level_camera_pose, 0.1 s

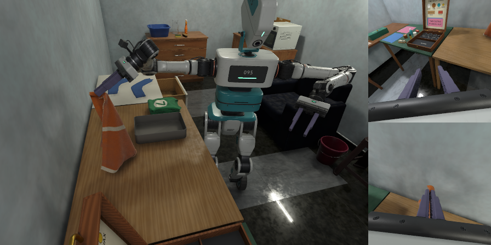R -326 370 716, -75 54 -37, -45 -1 89, 4. L 524 546 719, -56 53 -64, -75 0 66, 50. Base. Camera 1592, 1 58 81, 100 -2 0
R419593429425554463455499589004 L631636430444553436425500566050 B500500500

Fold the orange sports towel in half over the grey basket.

R414593437423554466459499591003 B501500520
